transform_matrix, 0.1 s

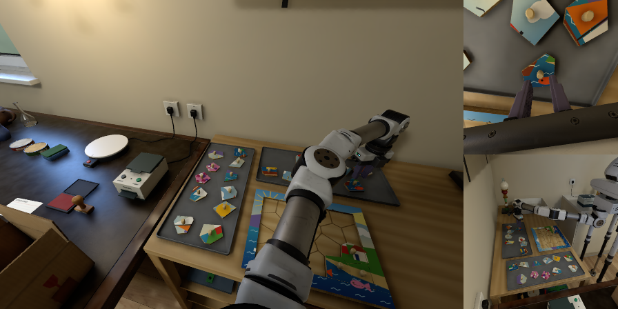R 832 -374 63, 0 0 -100, 32 -95 0, 27. Base. Camera 255 15 561, 77 14 -62, 18 -98 0
matrix: 0.948 0.318 -0.003 0.832 0.318 -0.948 0.004 -0.374 -0.002 -0.005 -1.000 0.063; gripper: 0.027
base: 0.000 0.000 0.000

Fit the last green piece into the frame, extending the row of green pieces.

matrix: 0.948 0.318 0.001 0.832 0.318 -0.948 0.004 -0.374 0.002 -0.003 -1.000 0.058
